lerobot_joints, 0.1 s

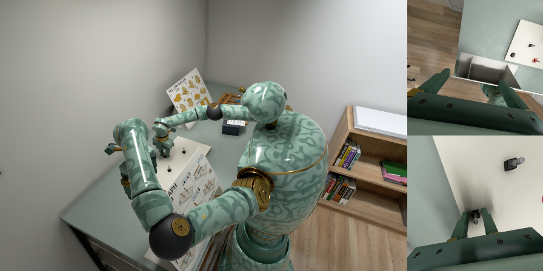R joints 94 -1 -105 37 -109 91 102, 631 -62 35, 0 0 -100, -100 1 0, 30. L joints 153 63 -117 108 164 -130 89, 417 343 345, 0 0 -100, 0 -100 0, 110. Torso joints 275. Base. Camera 34 696 937, 33 -71 -63, -90 -43 1
{"right_j1.pos": 93.5, "right_j2.pos": -0.6, "right_j3.pos": -104.8, "right_j4.pos": 37.4, "right_j5.pos": -109.2, "right_j6.pos": 90.7, "right_j7.pos": 101.8, "right_grip.pos": 27, "left_j1.pos": 152.6, "left_j2.pos": 63.5, "left_j3.pos": -117.0, "left_j4.pos": 107.9, "left_j5.pos": 163.8, "left_j6.pos": -129.5, "left_j7.pos": 88.9, "left_grip.pos": 100, "t1.pos": 274.7, "forward.pos": 0.0, "left.pos": 0.0, "turn_left.pos": 0.0}

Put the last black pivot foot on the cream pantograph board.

{"right_j1.pos": 93.5, "right_j2.pos": -0.4, "right_j3.pos": -104.8, "right_j4.pos": 37.8, "right_j5.pos": -109.3, "right_j6.pos": 90.5, "right_j7.pos": 102.1, "right_grip.pos": 27, "left_j1.pos": 152.6, "left_j2.pos": 63.5, "left_j3.pos": -117.0, "left_j4.pos": 107.9, "left_j5.pos": 163.8, "left_j6.pos": -129.6, "left_j7.pos": 88.9, "left_grip.pos": 100, "t1.pos": 274.7, "forward.pos": 0.0, "left.pos": 0.0, "turn_left.pos": 0.0}
